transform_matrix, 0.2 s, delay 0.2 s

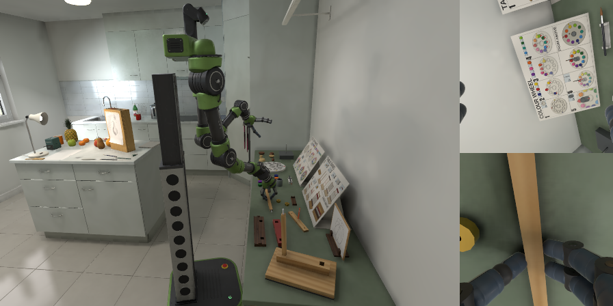R 450 69 820, 4 21 -98, -99 17 0, 14, tips 0 -17 145, 12 14 147, -12 14 147. L 493 335 1213, 85 -16 -50, -38 48 -79, 126, tips 0 75 145, 12 -74 147, -12 -74 147. Base. Camera 21 -1346 1618, 13 94 -32, 99 -14 -3
right matrix: -0.166 -0.985 0.038 0.450 -0.964 0.170 0.206 0.069 -0.210 -0.002 -0.978 0.820; gripper: 0.014; thumb: 0.000 -0.017 0.145; index: 0.012 0.014 0.147; middle: -0.012 0.014 0.147
left matrix: -0.366 -0.381 0.849 0.493 -0.863 0.480 -0.157 0.335 -0.348 -0.790 -0.505 1.213; gripper: 0.126; thumb: 0.000 0.075 0.145; index: 0.012 -0.074 0.147; middle: -0.012 -0.074 0.147
base: 0.000 0.000 0.000

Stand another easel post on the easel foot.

right matrix: -0.166 -0.985 0.039 0.451 -0.963 0.170 0.207 0.069 -0.210 -0.003 -0.978 0.824; gripper: 0.000; thumb: 0.000 0.004 0.136; index: 0.012 0.001 0.140; middle: -0.012 -0.002 0.140
left matrix: -0.366 -0.381 0.849 0.493 -0.863 0.480 -0.156 0.335 -0.348 -0.790 -0.505 1.213
